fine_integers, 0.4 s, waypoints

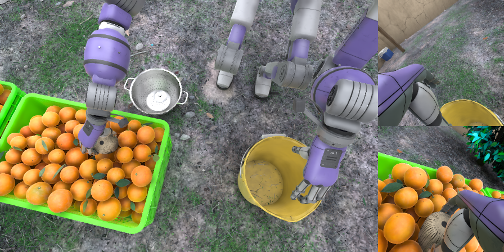R 570 -447 297, -7 5 -100, 84 -53 -9, 65, tips 15 10 125, 22 89 126, 4 90 125, -12 84 122. L 540 120 476, 0 0 -100, -99 -14 0, 96, tips 15 12 123, 21 -106 124, 4 -106 125, -13 -107 122. Camera 684 -121 1029, -32 -8 -94, -27 96 1
57010,-44667,29741,-26812,-14818,649,6484,1495,957,12463,2165,8862,12559,434,9020,12543,-1237,8408,12164,54004,11982,47622,-23667,20600,8,9600,1506,1198,12309,2110,-10565,12424,396,-10619,12530,-1255,-10690,12154

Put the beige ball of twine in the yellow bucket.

56968,-43565,34438,-26678,-14518,524,5035,1598,2692,12320,2097,7835,12603,440,8579,12527,-1244,8441,12163,53269,10984,47615,-23824,20539,-983,9600,1506,1198,12309,2110,-10564,12424,396,-10618,12530,-1255,-10691,12154
